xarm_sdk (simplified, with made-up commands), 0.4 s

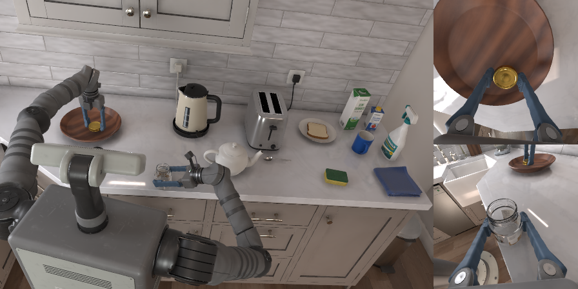R 506 -13 43, 10 90 -43, 99 -11 0, 66. L 710 367 49, 0 0 -100, -3 -100 0, 56. Camera -408 -293 1085, 75 7 -66, 20 -97 12
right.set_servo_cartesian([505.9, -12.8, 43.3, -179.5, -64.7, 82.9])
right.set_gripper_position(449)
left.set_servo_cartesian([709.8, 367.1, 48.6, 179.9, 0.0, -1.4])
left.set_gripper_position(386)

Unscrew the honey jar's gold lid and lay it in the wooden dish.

right.set_servo_cartesian([505.8, -12.8, 43.3, -179.5, -64.7, 83.0])
right.set_gripper_position(629)
left.set_servo_cartesian([710.1, 367.0, 25.0, 179.9, -0.2, -1.4])
left.set_gripper_position(532)
